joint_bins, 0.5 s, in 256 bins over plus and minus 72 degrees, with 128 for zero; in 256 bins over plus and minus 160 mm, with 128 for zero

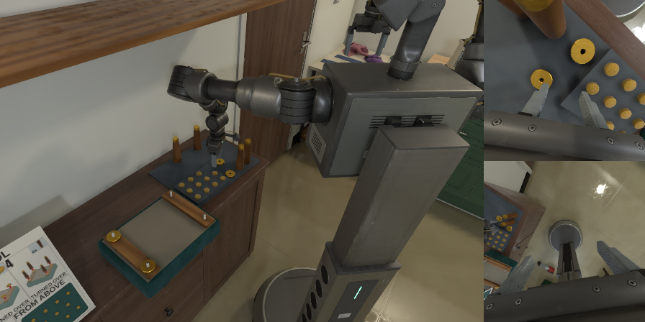R joints 160 8 -123 113 -40 55 -160, 381 -70 581, 0 0 -100, 0 -100 0, 110. L joints 78 54 -121 94 -51 -9 16, 442 433 60, -1 0 -100, -92 39 1, 55. Torso joints 876. Base. Camera -652 525 970, 76 -14 -64, -14 -99 6

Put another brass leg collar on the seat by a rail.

128 128 128 128 128 128 128 255 126 116 126 113 131 134 115 127 128 128 128 128
